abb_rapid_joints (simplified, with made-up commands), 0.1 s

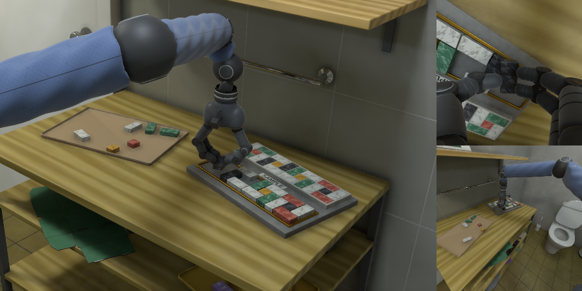R joints 113 36 -124 73 -77 24 15, 920 -407 64, -1 1 -100, -32 95 1, 20, tips 0 -22 159, 15 20 161, -15 20 160. Torso joints 540. Base. Camera -149 -1284 793, 69 57 -44, 66 -75 5
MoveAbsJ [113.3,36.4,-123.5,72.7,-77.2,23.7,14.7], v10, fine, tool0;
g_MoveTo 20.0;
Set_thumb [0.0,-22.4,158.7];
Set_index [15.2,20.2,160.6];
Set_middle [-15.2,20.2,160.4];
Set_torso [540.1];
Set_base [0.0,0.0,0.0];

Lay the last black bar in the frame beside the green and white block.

MoveAbsJ [114.2,36.4,-126.9,69.9,-75.8,25.5,20.7], v200, fine, tool0;
g_MoveTo 4.9;
Set_thumb [0.0,-19.1,157.1];
Set_index [15.2,17.7,159.5];
Set_middle [-15.2,18.3,158.6];
